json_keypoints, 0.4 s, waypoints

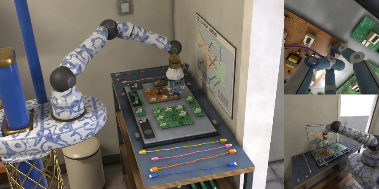R 601 149 60, 0 3 -100, 1 -100 -3, 13, tips 0 17 125, 13 3 150, -13 3 151. Base. Camera 118 -1570 1053, 15 86 -49, 98 -21 -6
{"arm": {"points": [601.0, 145.2, 179.6, 601.0, 165.6, 60.2, 601.3, 132.3, 59.2], "thumb": [0.0, 17.2, 125.1], "index": [13.2, 3.3, 150.5], "middle": [-12.9, 2.7, 150.8]}, "base": [0.0, 0.0, 0.000]}

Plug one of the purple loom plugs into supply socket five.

{"arm": {"points": [601.2, 144.8, 170.9, 600.5, 158.6, 51.2, 600.6, 138.1, 50.6], "thumb": [0.0, 16.7, 124.1], "index": [3.7, 3.3, 147.1], "middle": [-2.8, 3.3, 147.7]}}
